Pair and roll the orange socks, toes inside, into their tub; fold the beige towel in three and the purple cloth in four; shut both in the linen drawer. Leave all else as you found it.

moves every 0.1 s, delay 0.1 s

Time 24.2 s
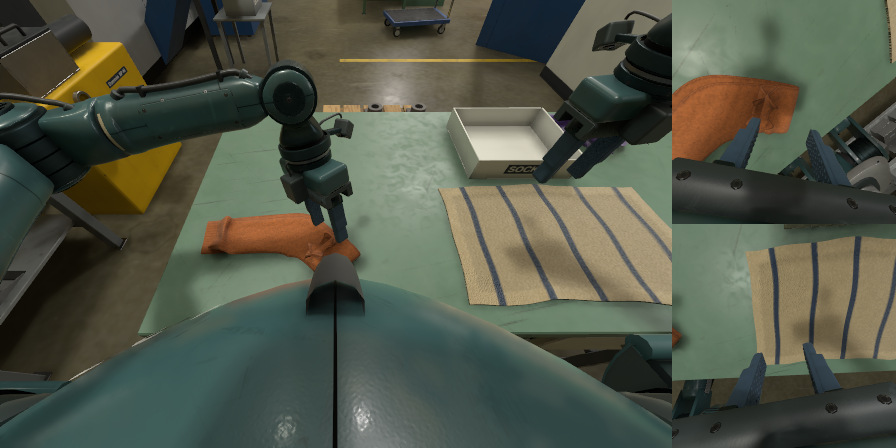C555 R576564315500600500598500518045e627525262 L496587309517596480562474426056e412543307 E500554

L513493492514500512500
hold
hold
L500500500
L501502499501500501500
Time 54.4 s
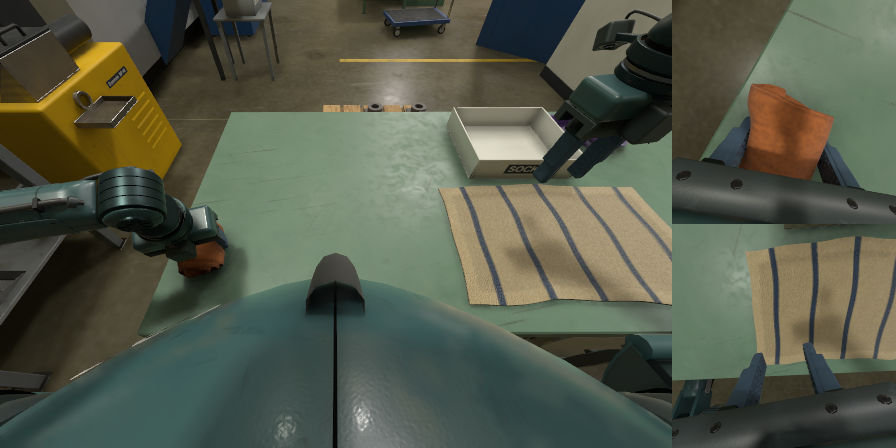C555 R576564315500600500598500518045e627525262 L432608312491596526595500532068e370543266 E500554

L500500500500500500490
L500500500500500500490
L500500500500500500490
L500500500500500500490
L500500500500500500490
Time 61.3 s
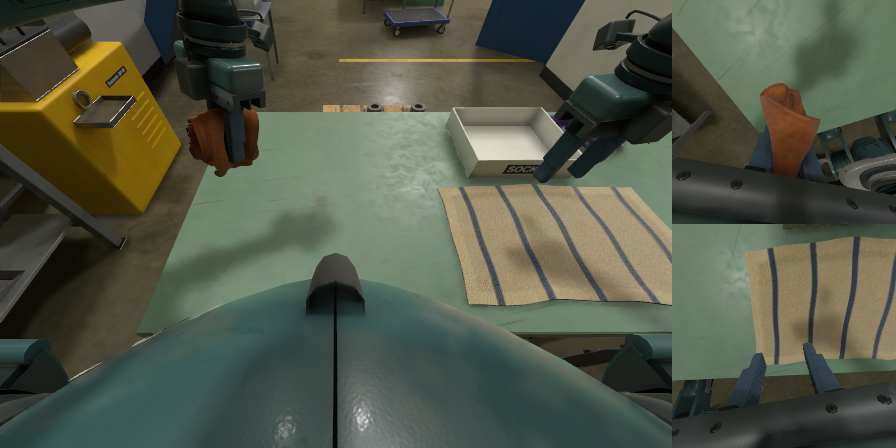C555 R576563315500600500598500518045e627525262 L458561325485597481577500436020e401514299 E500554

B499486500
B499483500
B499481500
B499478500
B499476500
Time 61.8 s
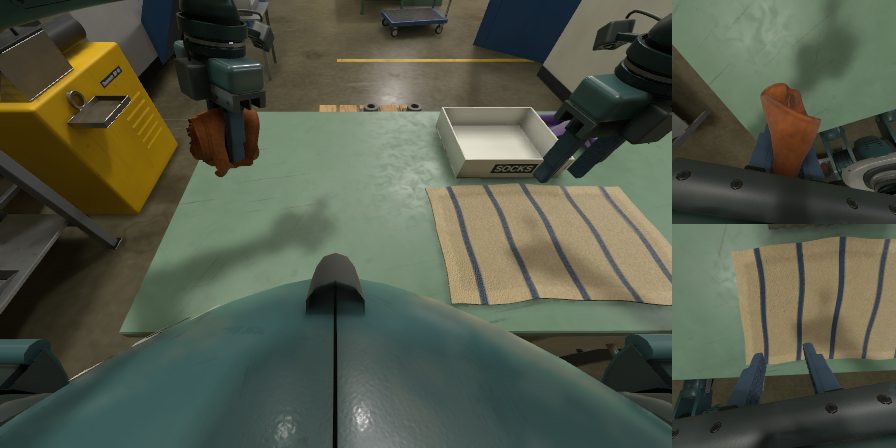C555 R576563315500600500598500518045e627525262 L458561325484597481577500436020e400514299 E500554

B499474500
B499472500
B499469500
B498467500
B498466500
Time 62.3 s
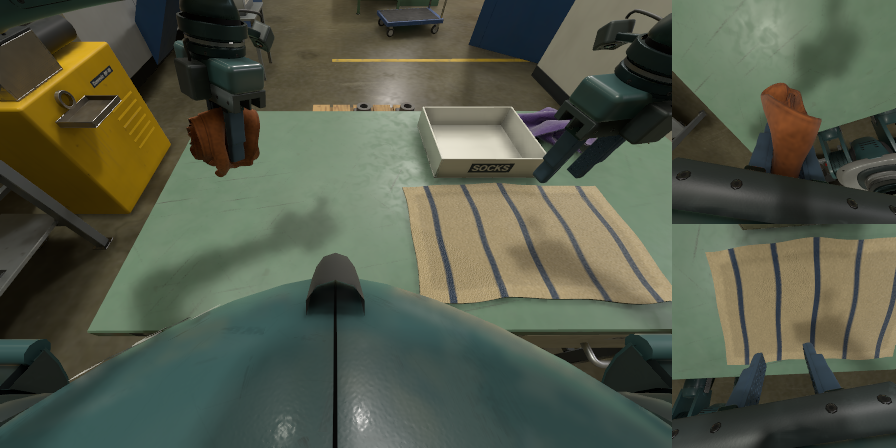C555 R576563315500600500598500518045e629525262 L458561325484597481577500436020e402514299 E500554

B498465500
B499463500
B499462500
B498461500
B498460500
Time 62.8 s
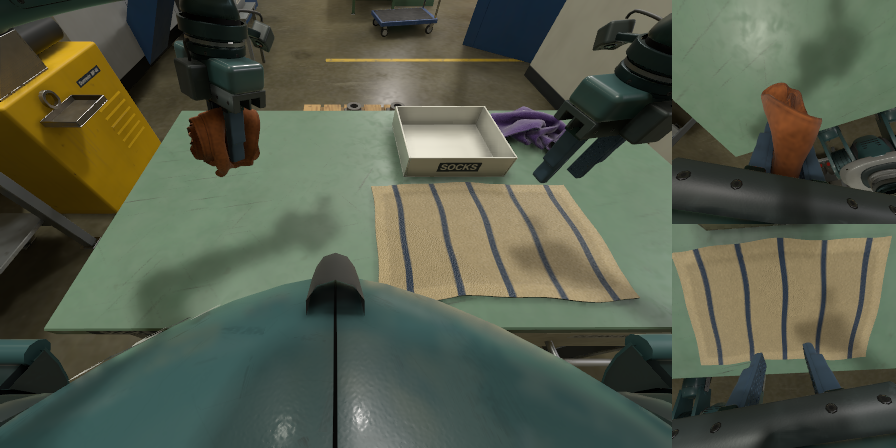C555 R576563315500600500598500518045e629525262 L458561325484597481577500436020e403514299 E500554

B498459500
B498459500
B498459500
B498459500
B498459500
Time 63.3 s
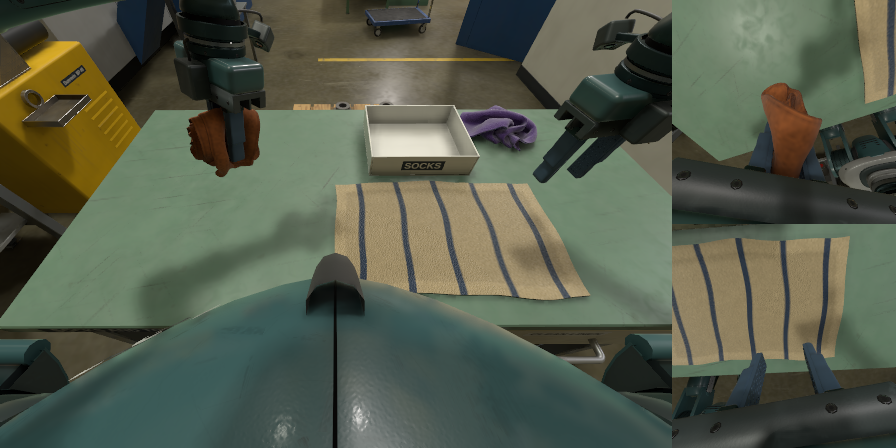C555 R576563315500600500598500518045e627525262 L458561325484597481577500436020e401514299 E500554

B498459500
B498459500
B498460500
B498461500
B498462500
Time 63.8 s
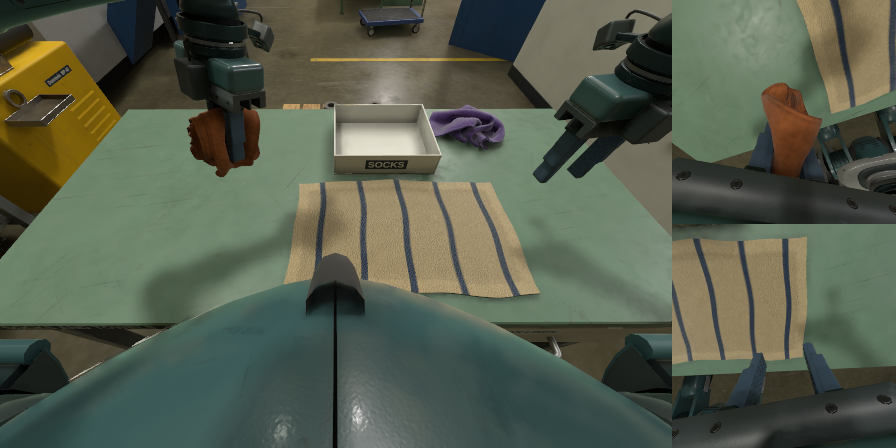C555 R576564315500600500598500518045e627525262 L458561325484597481577500436020e400514299 E500554

B499464500
B499465500
B498466500
B498468500
B499470500
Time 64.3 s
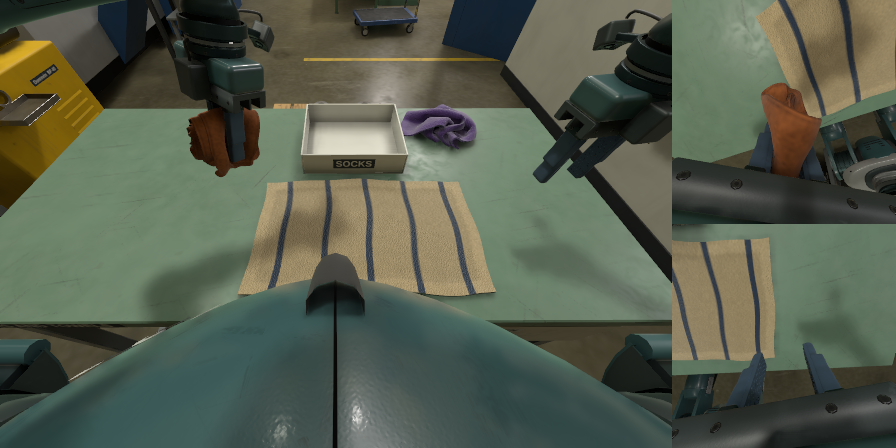C555 R576563315500600500598500518045e627524262 L458561325484597481577500436020e401514298 E500554

B499472500
B499474500
B499476500
B499478500
B499481500
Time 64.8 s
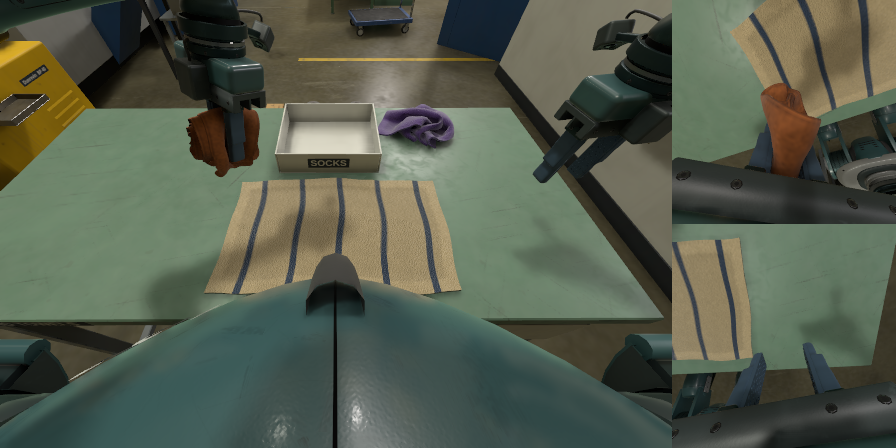C555 R576563315500600500598500518045e627525263 L458561325484597481577500436020e400514299 E500554

B499484500
B499487500
B499489500
B500492500
B500495500
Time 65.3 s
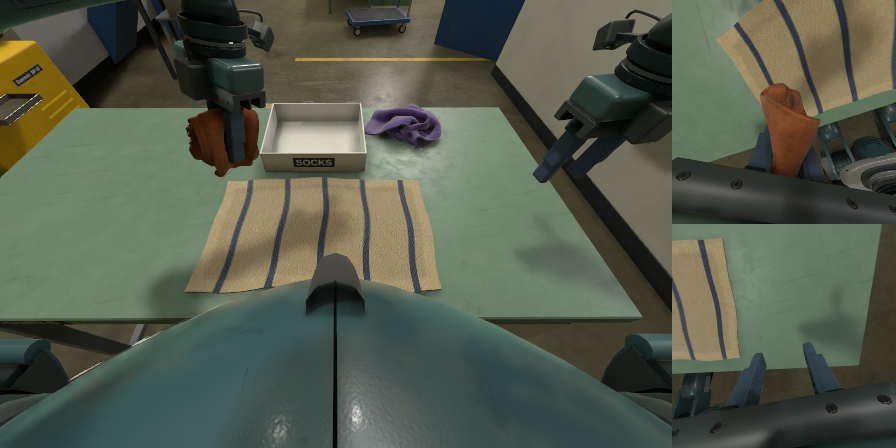C555 R576563315500600500598500518045e627525262 L458561325484597481577500436020e400514299 E500554

B500497500
hold
hold
hold
hold
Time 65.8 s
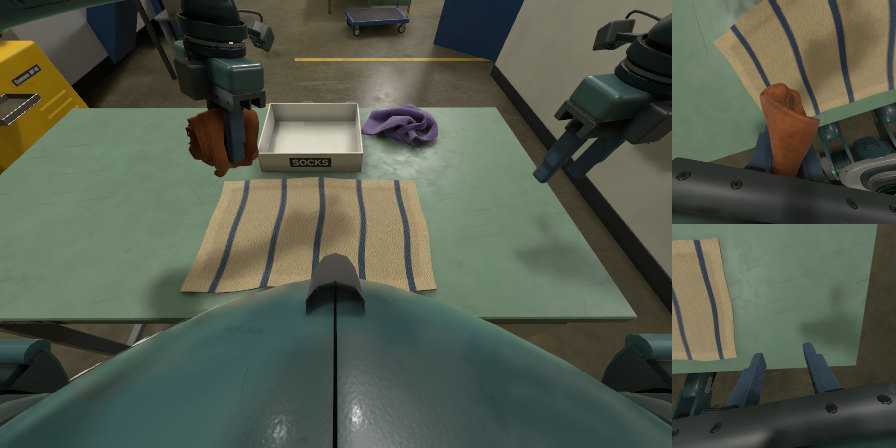C555 R576563315500600500598500518045e627525262 L458561325484597481577500436020e400514299 E500554

hold
hold
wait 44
L509505523506496497500e506492501
L517509546513491493500e512493505
L521511557517489492500e514501508
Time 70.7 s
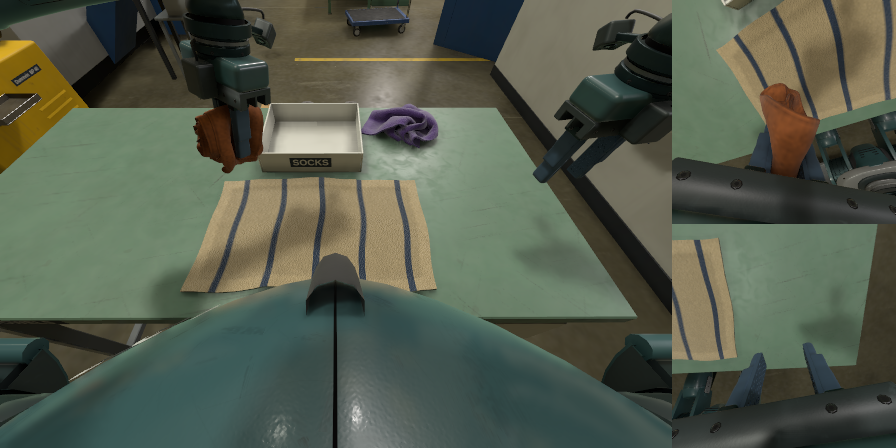C555 R576563315500600500598500518045e627525263 L459561328486598484578501438020e402513299 E500554

L521511557517489491500
L521511557517488491500
L520510557517488491500
L520510557518488492500
L521510557518488491500
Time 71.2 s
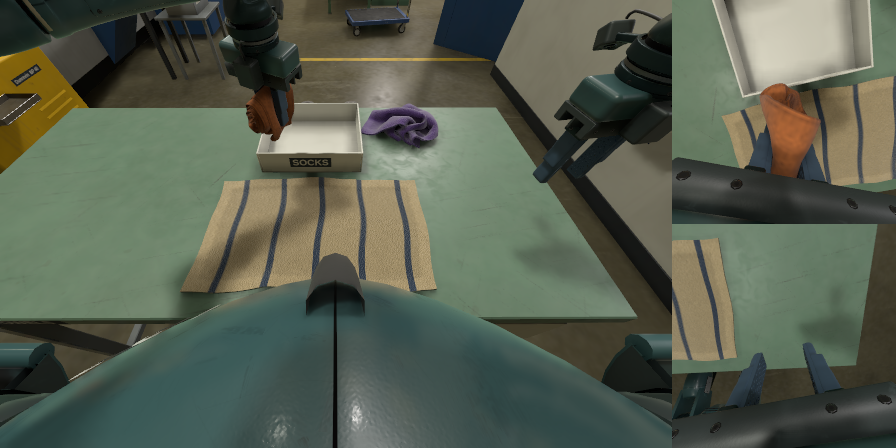C555 R576563315500600500598500518045e627525262 L470567360503599514591503458020e410516304 E500554

L521509557518489491500
L519508554516489492500
L512505535511493495500
hold
hold
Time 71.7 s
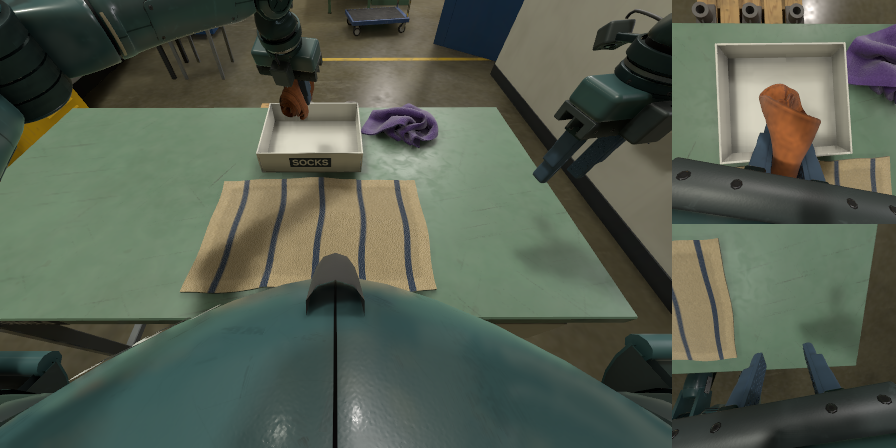C555 R576564315500600500598500518045e627524262 L479571384510592539597501474020e420523309 E500554

L500500500
hold
L501500500
L500500499500499499500
L500500500
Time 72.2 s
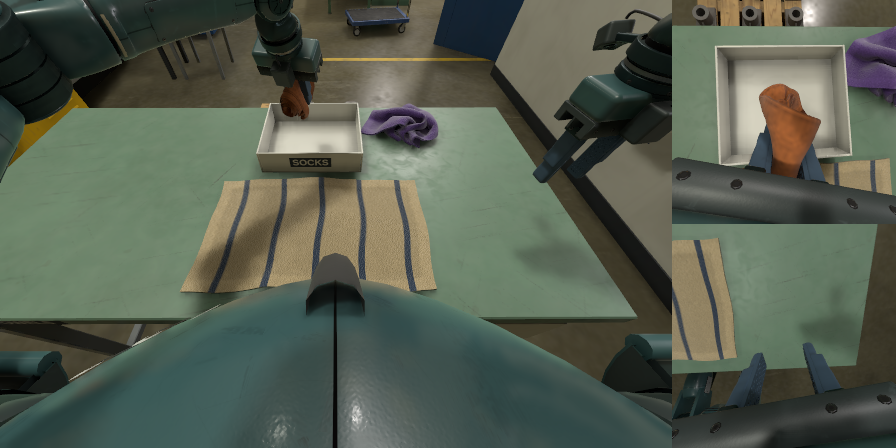C555 R576563315500600500598500518045e627525262 L479571384510591539597500474020e420523309 E500554

L500500500
L501502501e502497500
L502516506
L503530512
L504540515
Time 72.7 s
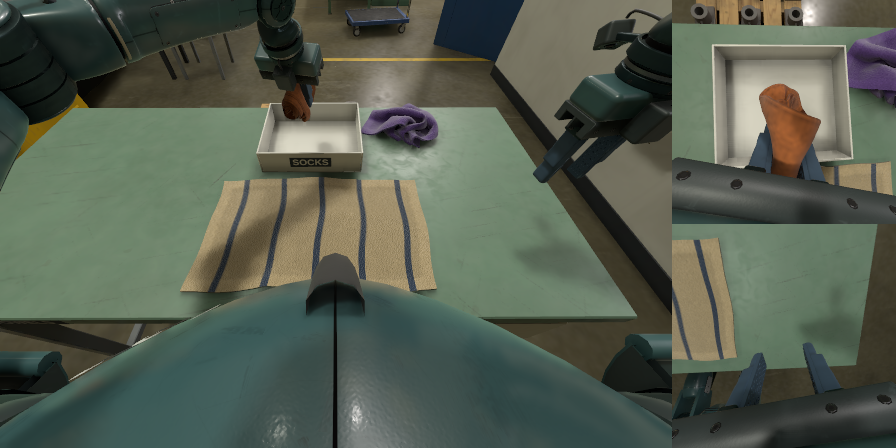C555 R576563315500600500598500518045e627525263 L479575386511591539597500475020e421523309 E500554

L504540515
L504538513
L503535511
L502531508
L501527505e511512502
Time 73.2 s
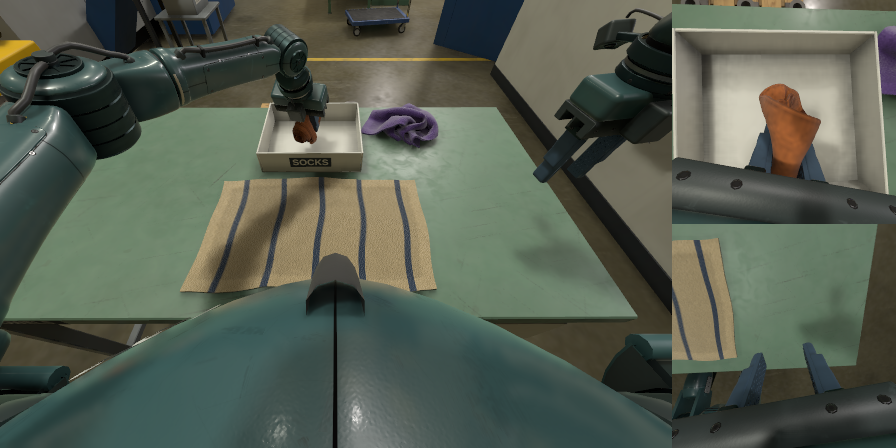C555 R576563315500600500598500518045e627524262 L481595393511591539597499475020e429535312 E500554

L501525503
L500523502
L500516501
hold
L500500500500500501500
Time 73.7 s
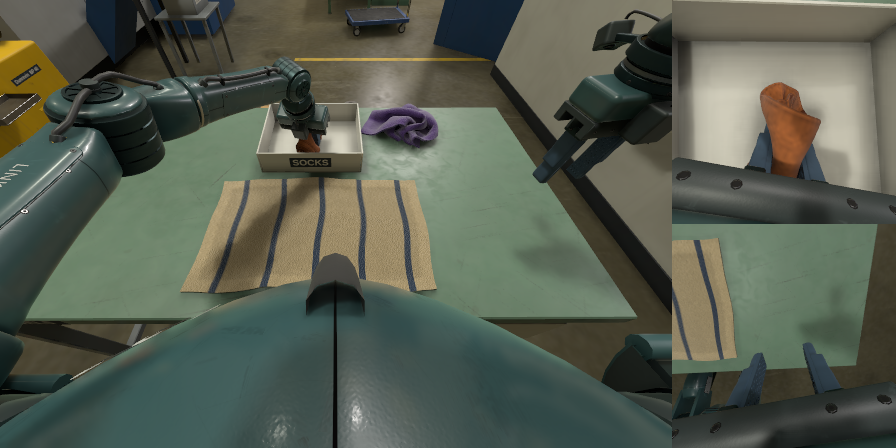C555 R576564315500600500598500518045e627525262 L482606394511591539597499475020e433542312 E500554

hold
L500501500
hold
L500501500500500500540
L500501500500500500540
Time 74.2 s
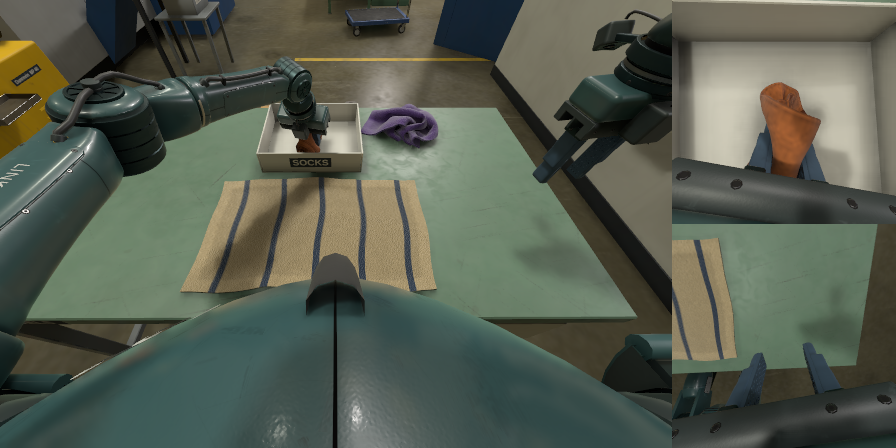C555 R576564315500600500598500518045e627525262 L482606394510591539597500475022e433542312 E500554

L500500500500500500540
L500500500500500500540
L500499500500500500540
L500500500500500500535
hold
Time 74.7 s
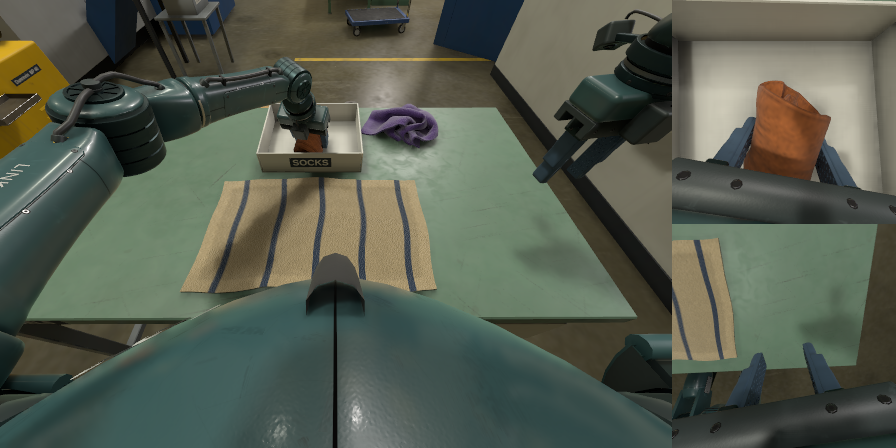C555 R576564315500600500598500518045e627525262 L482606394510591539597500475068e433542312 E500554

hold
hold
hold
hold
hold
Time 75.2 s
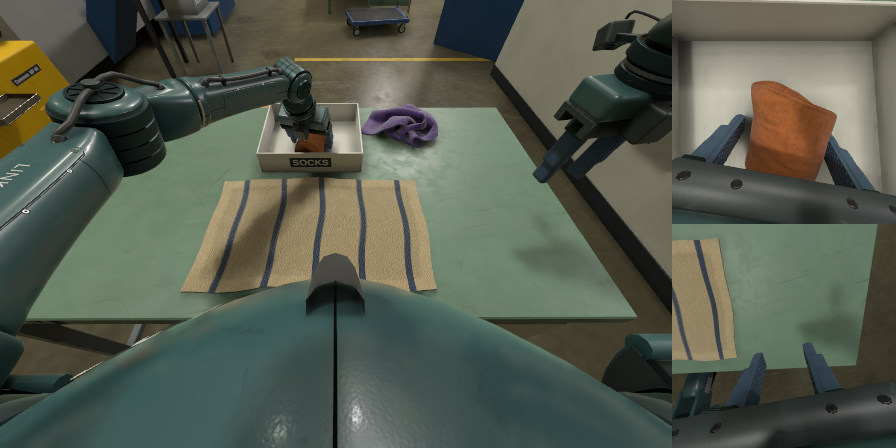C555 R576564315500600500598500518045e627525262 L482606394510591539597500475090e433542312 E500554

L500499500
hold
hold
hold
L500498500
L500491498
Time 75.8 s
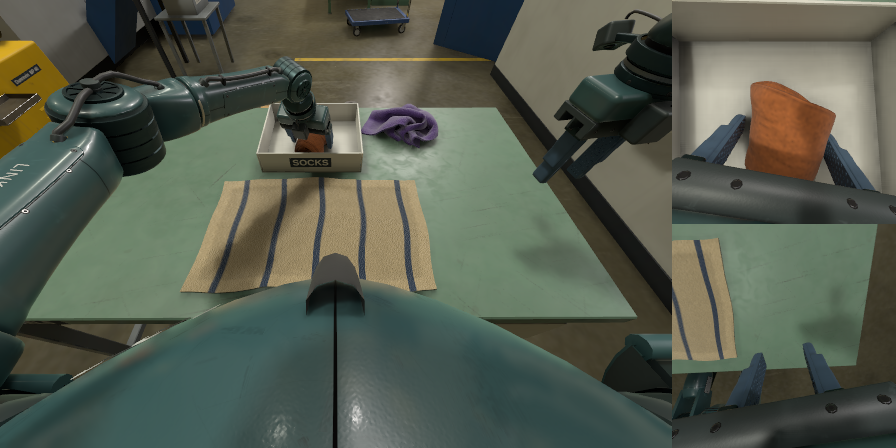C555 R576564315500600500598500518045e627525262 L482605394510591539597500475090e433542312 E500554

L499482496
L497470492
L497460489
L496453486e481470497
L496451482
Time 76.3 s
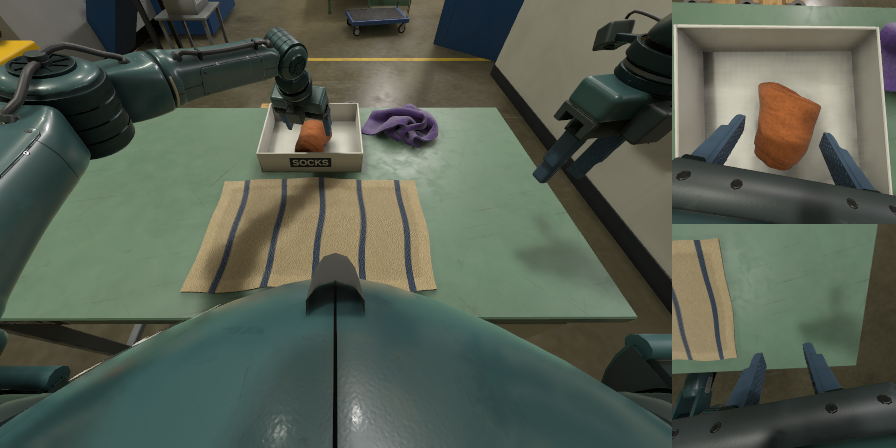C555 R576564315500600500598500518045e627524262 L481591390510591540597501475090e427535311 E500554

L497456476498499500500
L498463469497498500500
L499475459494497500500
L501484450492495500500e482483492
L502491445490494501500e486485493
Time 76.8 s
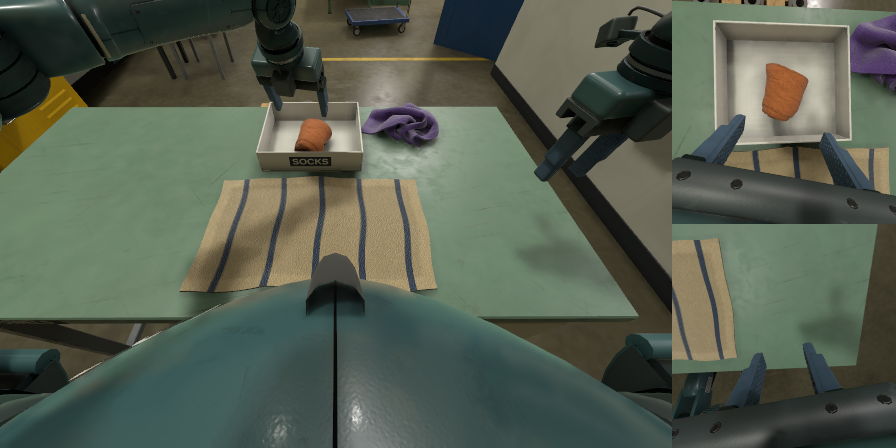C555 R576563315500600500598500518045e627524263 L479571374509593535598499478090e417521308 E500554

L502493443490494502500e487488493
L502494443490495501500e488490493
L502494442490495501500
L502493442490494501500
L503493442490494501500
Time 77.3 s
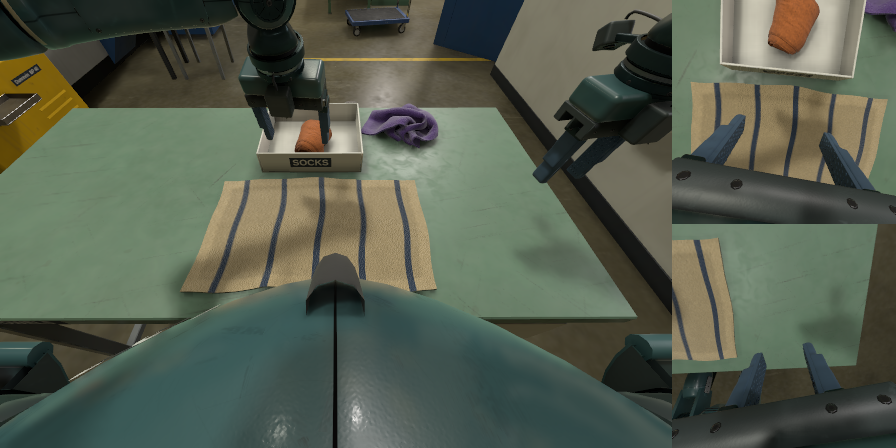C555 R576564315500600500598500518045e627525262 L480568344504598520599499488090e409515304 E500554

L503493442490494501500e496491495
L503492442490494501500e497490495
L503492442490495501500e498490496
L503493446491495501500
L502496466494497501500
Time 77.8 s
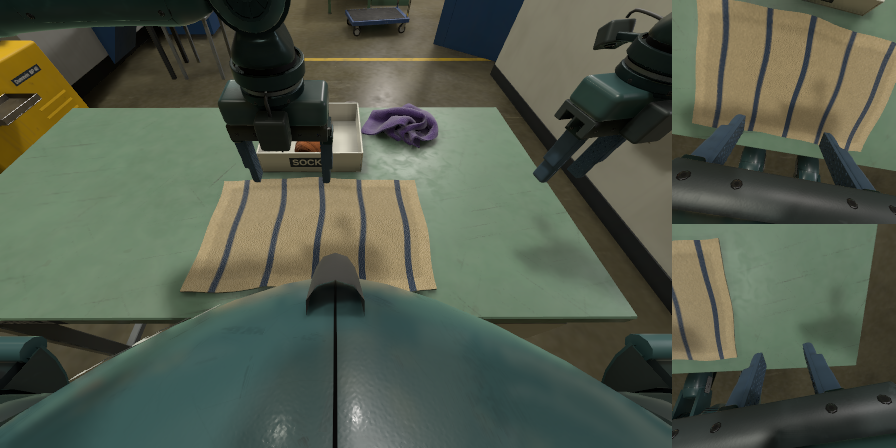C555 R576563315500600500598500518045e627525262 L481564314501600504600499498090e406511301 E500554

L501499487
hold
hold
hold
hold
R489512514501502501495 L520511495499500501460
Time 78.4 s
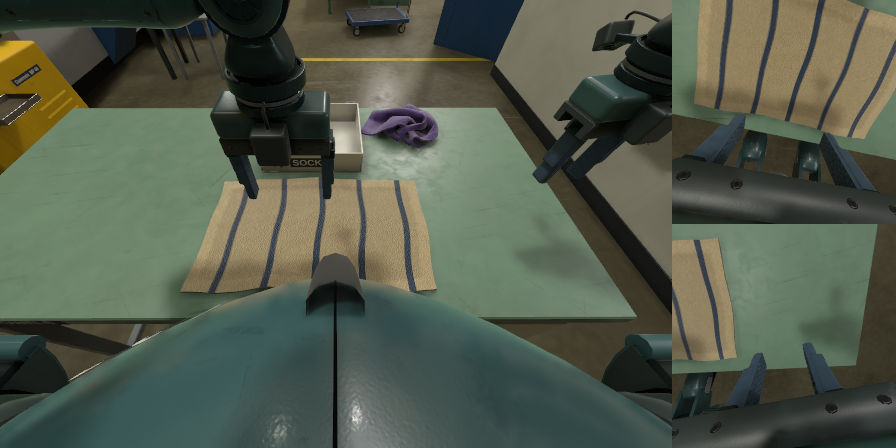C555 R576564315500600500598500518045e627525262 L482564308500600501600500500090e407510300 E500554

R477523528502503502500 L539522490498499501460
R472530534502504502500 L549529489498499502460
R472529534502504502500 L548528489498500501464
R471529534503504502500 L547527488499500501500e553508511
R471529535503504502500 L547528488499500501500
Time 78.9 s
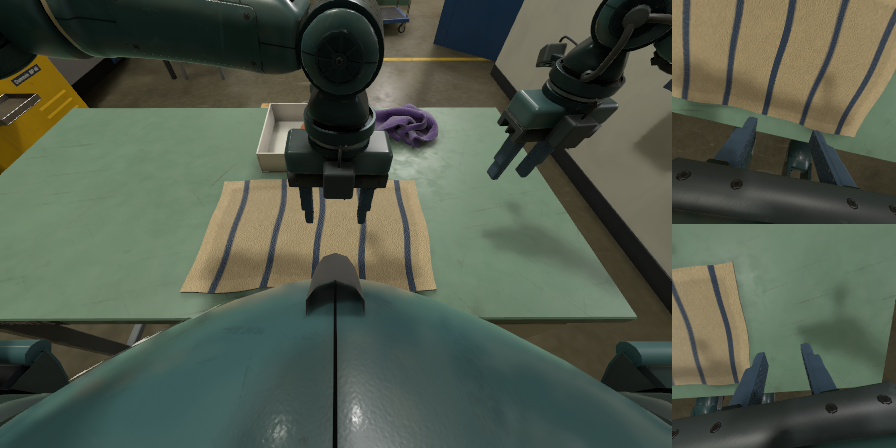C555 R566574327497600503599502513040e621525275 L500574303497600497600503501058e426513308 E500554

R472529534503504502500 L548527489499500501500
R472529534503504502500 L548527489498500501500
R472528534503505502500e474506529 L548527489498500501500
R472528533503504502500 L546528489499500501500
R475530530503504502500 L541529490499500501500
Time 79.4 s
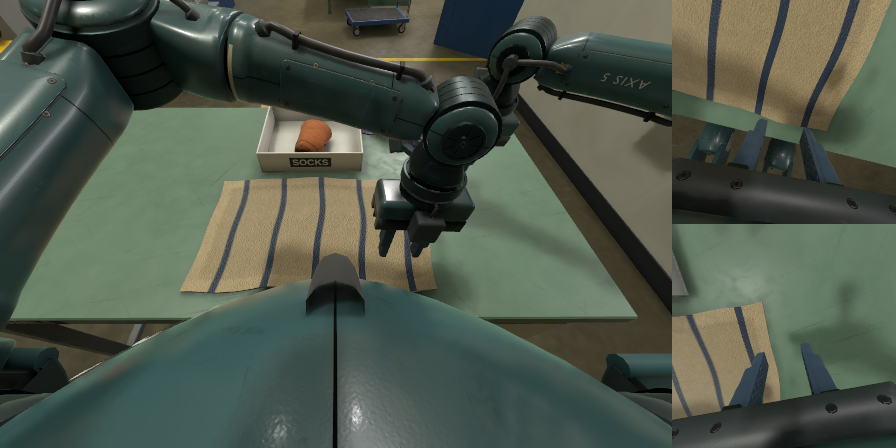C555 R551589345495600507600505505040e609529291 L525588297494600494600506501040e454521310 E500554

R480532524502503502500 L534531492
R488534515 L521533495e523518493
R494534507 L508534498e513515496
R499527502 L501527500
R500518500 L500518500
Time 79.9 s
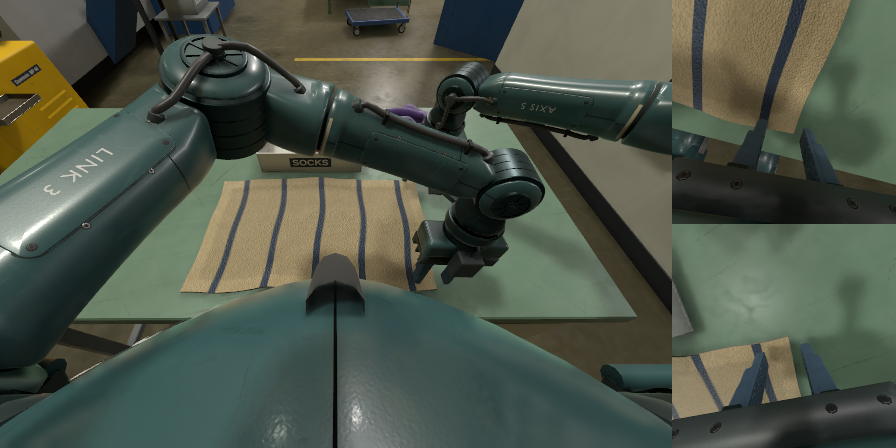C555 R543606356493599510600507501040e599536299 L539605294493600493600507501040e471531306 E500554

R500508500 L500508501500500500500
R500505500
hold
hold
R498504500500500500460 L497504500500500501460
R495504500 L494504501
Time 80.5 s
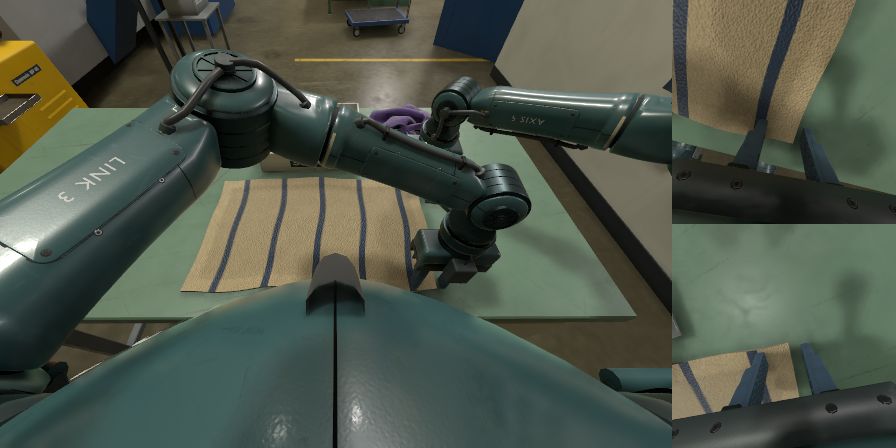C555 R543610356493599510600507501041e599538300 L540608294494600493600506501040e471533306 E500554

R492504500 L492504500499500501500
R491504499 L489504500
R493504499 L491503500
R494504500 L492504500
R497504500499501500500 L495504501
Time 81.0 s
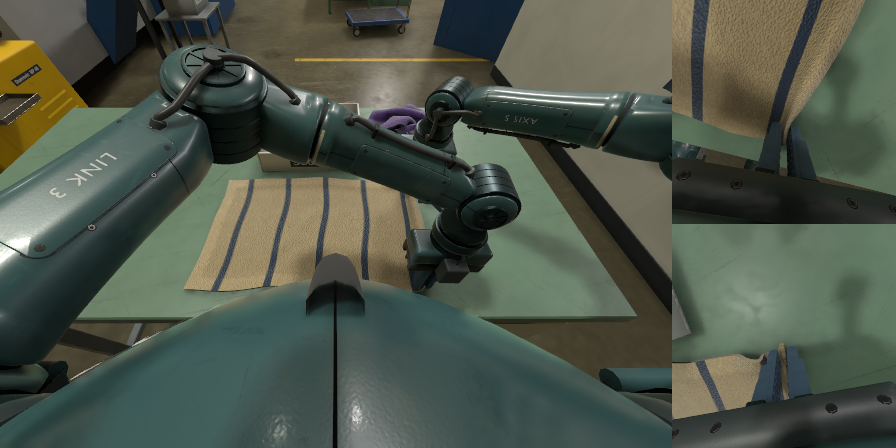C555 R539609356493599511600507501004e597538301 L536608294493600493600507501006e468532307 E500554

R497501500 L495501500500500500500
R491485499499500499500 L490485500500500496500
R483467499500500498500 L482467500499500492500
R472456500500500497500 L473457500499500491500
R466458499500500497500 L466459500500500491500e447476507
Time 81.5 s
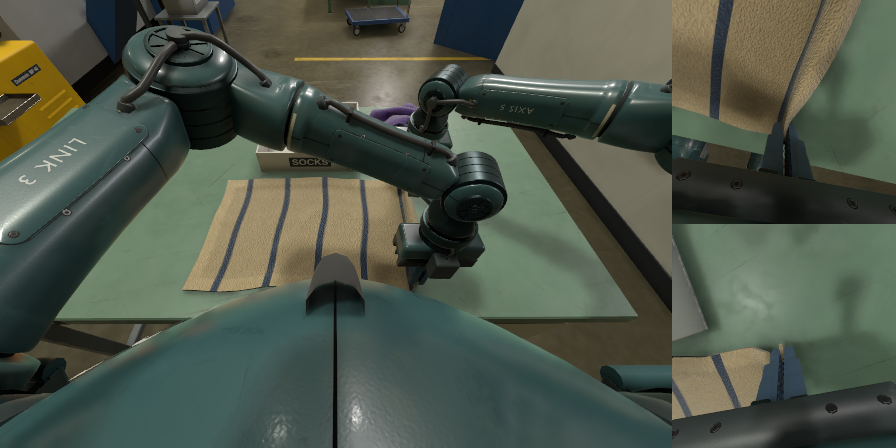C555 R535603355494599510600506501003e594535302 L531602294499600493600501501004e460528309 E500554

R460464500500500497500 L461465500500500492500e444478503
R456470500500500498500 L457470499499500492500
R453479499500500498500 L454479499499500492500
R453488499500500498500 L453488500500500491500
R453502499500500497500 L453503500500500491500
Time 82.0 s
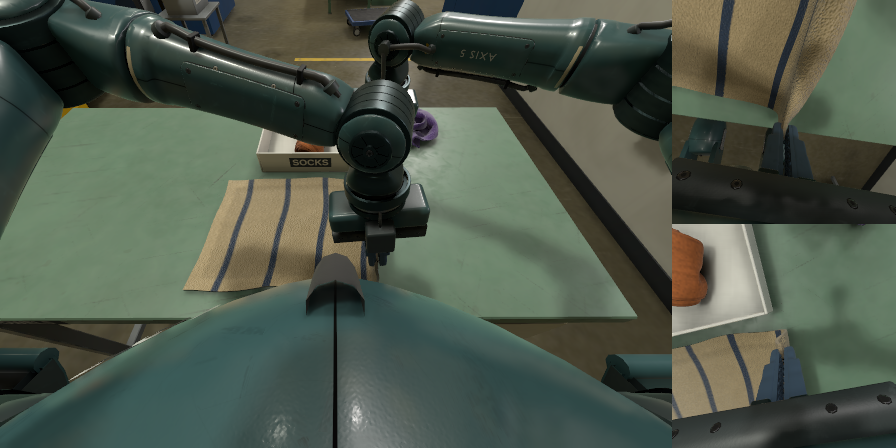C555 R514586355499599510600501501003e577527310 L511585294515599493599485501004e429520310 E500554

R453516500 L454516499500500492500
R456528500500500498500 L456527499499500492500
R459533500500500498500 L459532499499500492500e443524470
R463534499501500498500e457516500 L463534499500500492500e451523468
R468533499501500498500 L468533499500500492500
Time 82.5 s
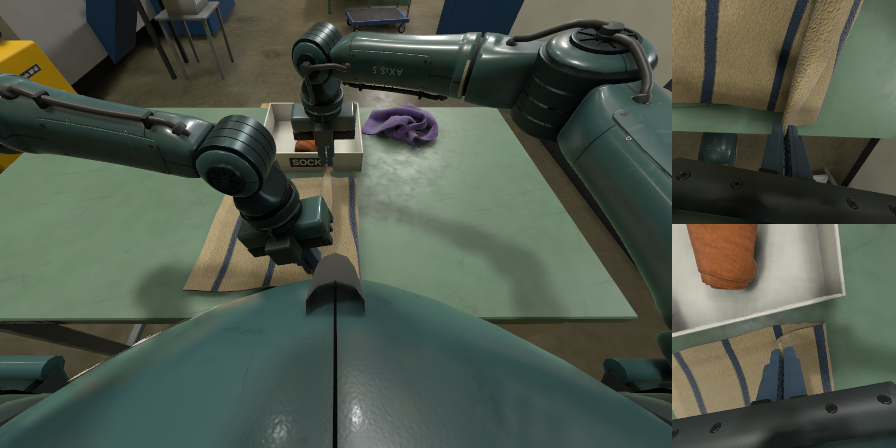C555 R490594355503599510600497501003e553531313 L487593293530595493595470501004e396529298 E500554

R474529500501500498500 L475530499500500492500
R480526500500500498500 L480526500500500493500
R489514501 L489514500
R497505500 L496505500500500498500
L500501500500500500500
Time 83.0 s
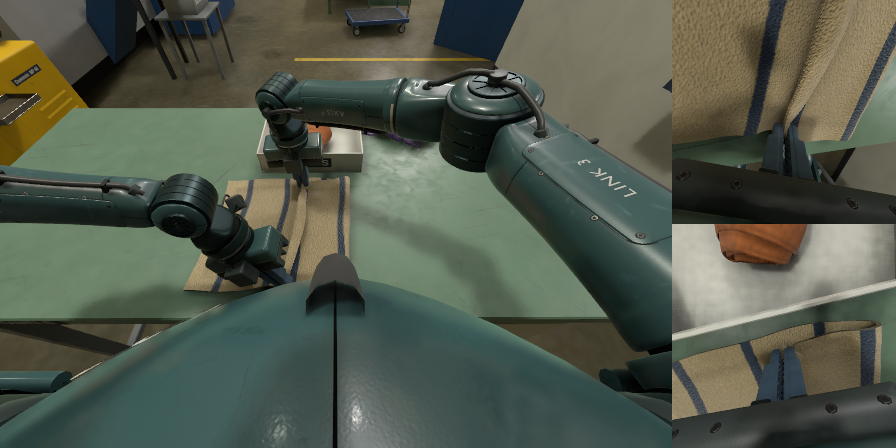C555 R478608355507599510600493501003e537539311 L475607293542590493591458501004e380539284 E500554

hold
hold
R500500500500500499525 L499500500500500500524
R498500500 L498499500500500501500
R495499500500500501500 L495498500499500505500
